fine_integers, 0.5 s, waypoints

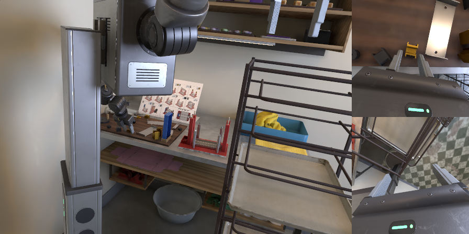R 300 -414 1450, 0 0 -100, 0 -100 0, 110. L 207 470 852, 41 29 -86, 56 -83 0, 41. Base. Camera -226 -862 1423, 46 83 -32, 89 -45 10
30041,-41393,145041,-31414,5,4,11000,20743,46960,85209,-27626,-8522,-7416,4102,0,0,0

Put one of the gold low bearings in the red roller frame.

30018,-41405,145042,-31414,5,0,11000,20783,46961,85155,-27636,-8529,-7406,102,1,2,-1
